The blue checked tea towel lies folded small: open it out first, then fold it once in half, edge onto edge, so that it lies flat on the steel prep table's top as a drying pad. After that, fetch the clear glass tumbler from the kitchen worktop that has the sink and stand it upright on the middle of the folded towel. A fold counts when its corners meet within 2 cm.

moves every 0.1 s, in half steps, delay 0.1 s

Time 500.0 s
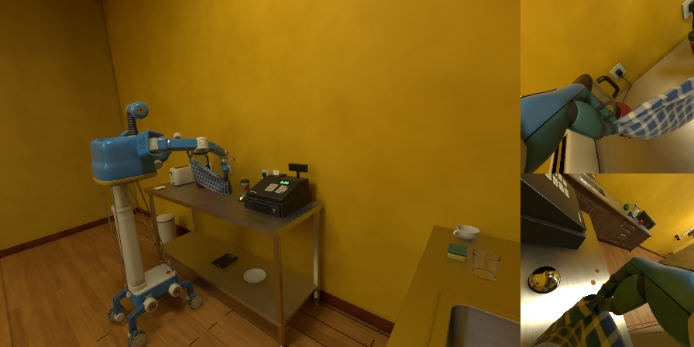C513 R421621744499600500504500400001t510534625i522548625m505553626e388543700 L329581823500600499438499422000t514464625i521450626m502449626e251588806

R491510493 L497500499
R494504496
hold
hold
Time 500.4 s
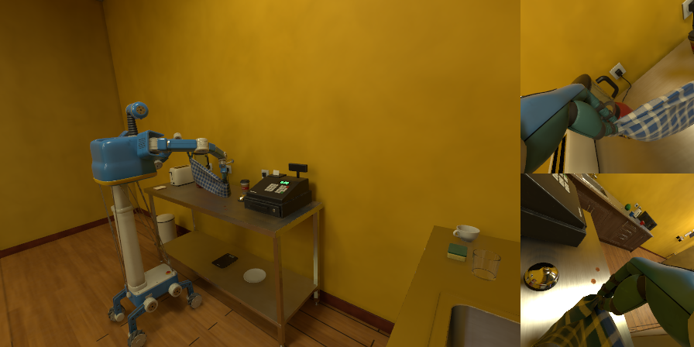C513 R419625743500600500506500400001t510534625i522548625m505553626e389544698 L330582823500600500438499422000t514464625i521450626m502449626e251588805

hold
hold
hold
R496494499
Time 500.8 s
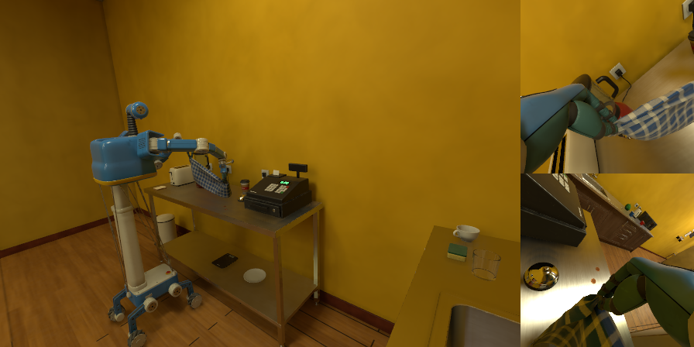C513 R419625743499600500506500400001t510534625i522548625m505553626e389544698 L330582823500600500438499422000t514464625i521450626m502449626e251588805

hold
R497496499
hold
hold
